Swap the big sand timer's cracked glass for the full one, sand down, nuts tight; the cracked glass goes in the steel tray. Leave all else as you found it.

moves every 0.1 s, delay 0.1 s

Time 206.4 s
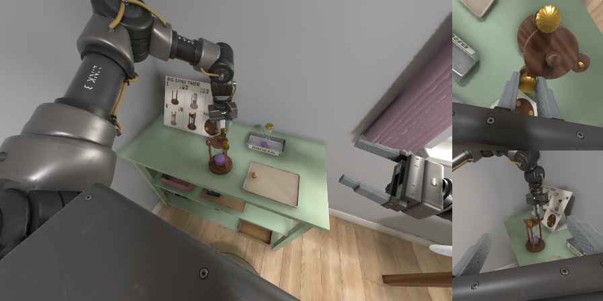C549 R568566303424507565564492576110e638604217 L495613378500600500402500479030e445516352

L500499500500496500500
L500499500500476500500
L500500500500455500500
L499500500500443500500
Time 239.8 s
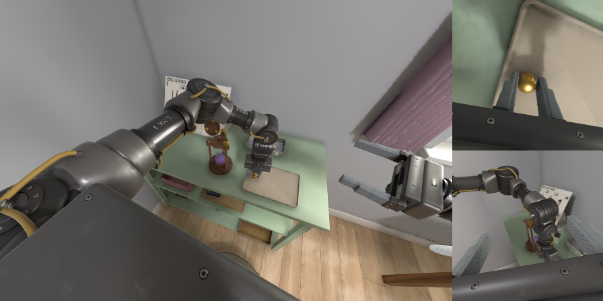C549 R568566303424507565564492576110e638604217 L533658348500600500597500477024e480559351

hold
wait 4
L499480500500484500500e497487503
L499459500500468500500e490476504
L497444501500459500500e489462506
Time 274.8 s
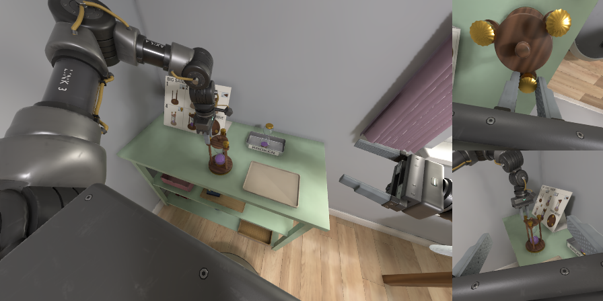C549 R568566303424507565564492576110e638604217 L480614365500600500482500402024e426518351

hold
hold
L500497500500500500540
L499484500500498500540
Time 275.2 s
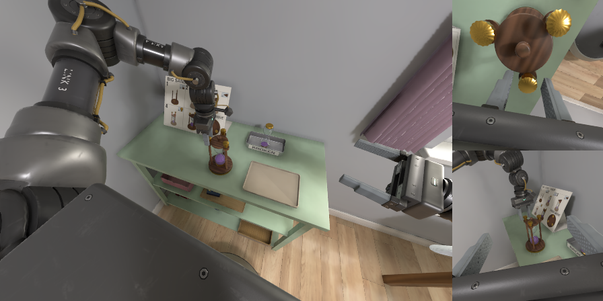C549 R568566303424507565564492576110e638604217 L480614365500600500482500402042e426518351

L498468499500496500534
L492458499500494500500
L484457498500494500500
L474462498500494500500
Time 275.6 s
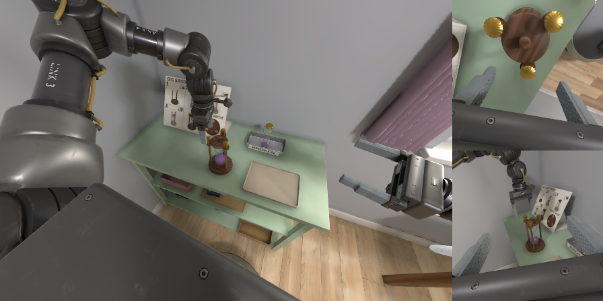C549 R568566303424507565564492576110e638604216 L479603365500600500486500401091e423513348

L466468498500494500500
L463477498499494500500e467490483
L464483498499495500500
L468489498500496501500
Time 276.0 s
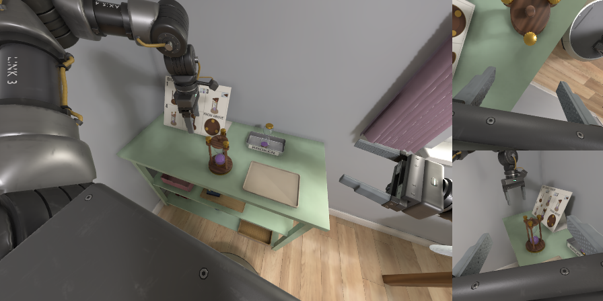C549 R568566303424507565564492576110e638604217 L466590364501600500495500400091e411507341

L473493498500496501500e479498488
L484497499e488497492
hold
hold
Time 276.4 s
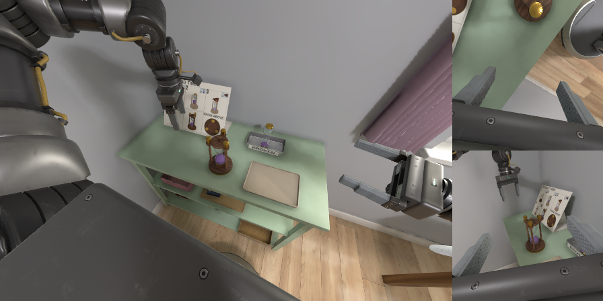C549 R568566303424507565564492576110e638604217 L456587364500600500500500400091e401506337

L501500500
hold
hold
hold
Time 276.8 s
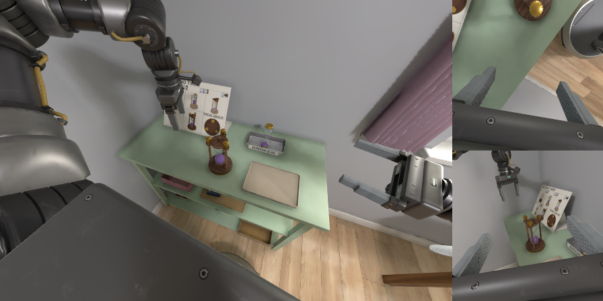C549 R568566303424507565564492576110e638604216 L455587364500600500500500400091e401506337

hold
hold
hold
hold
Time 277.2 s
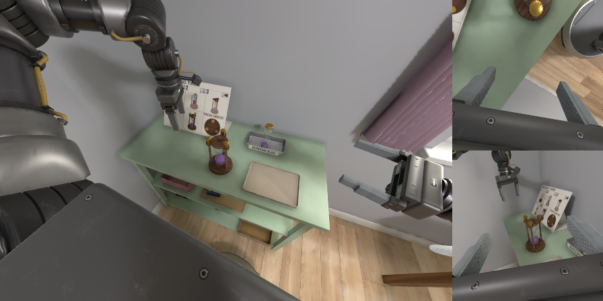C549 R568566303424507565564492576110e638604216 L455587364500600500500500400091e402506337

hold
hold
hold
hold
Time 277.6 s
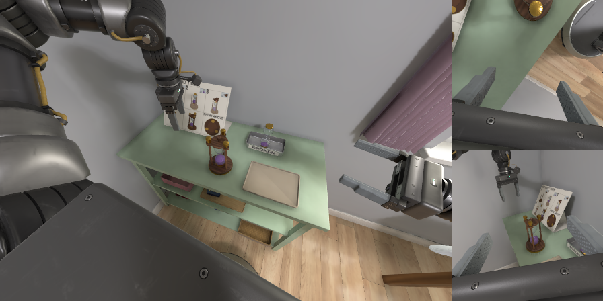C549 R568566303424507565564492576110e638604216 L455587364500600500500500400091e402506337

done
